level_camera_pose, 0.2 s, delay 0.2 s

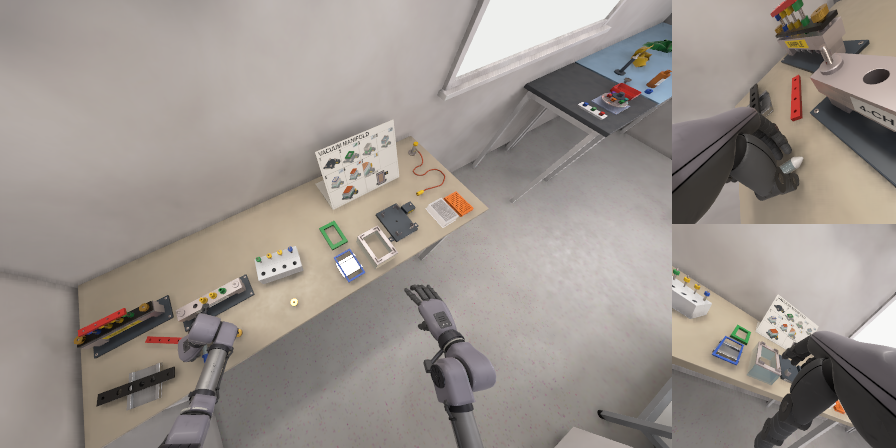R 255 759 101, -9 94 33, -25 -34 91, 96, tips 15 -12 123, 26 105 124, 5 106 125, -16 106 122, -40 102 103. L -495 942 1, 3 100 -6, 91 0 41, 27, tips 15 -26 125, 22 -68 126, 5 -68 125, -11 -40 66, -27 -38 59. Base. Head 0 62. Camera 968, 0 88 47, 100 0 0
R564690275491594533475466591096t500500500i500500500m500500500r500500500l500500500 L376735250503600494591500541027t500500500i500500500m500500500r500500500l500500500 B500500500 E500500

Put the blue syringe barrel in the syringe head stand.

L379727245497600507587499549029i500499500m500499501
